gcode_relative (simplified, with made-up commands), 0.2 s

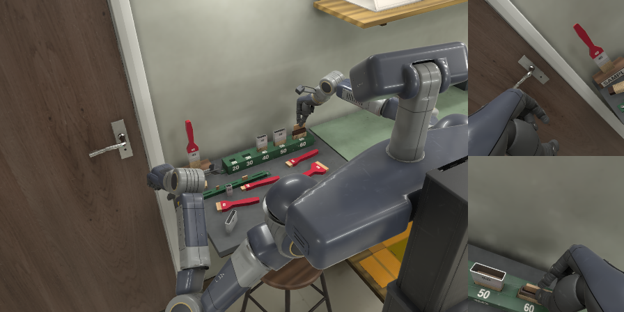R 717 -213 107, 0 25 -97, 99 -13 -4, 0, tips 15 36 124, 17 50 125, 6 44 65, -10 42 59, -22 41 53. L 508 380 180, 33 14 -93, -93 -11 -35, 16, tips 15 -25 124, 15 -69 125, 7 -43 74, -10 -40 66, -21 -39 59. Base. Camera -401 527 959, 74 -30 -60, -42 -90 -7

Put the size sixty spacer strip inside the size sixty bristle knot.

T1 G91 G1 X0.0 Y-0.4 Z-6.0 A0.0 B0.2 C-0.2 S0.0
T2 G91 G1 X0.0 Y0.0 Z0.0 A0.0 B0.0 C0.0 S14.7
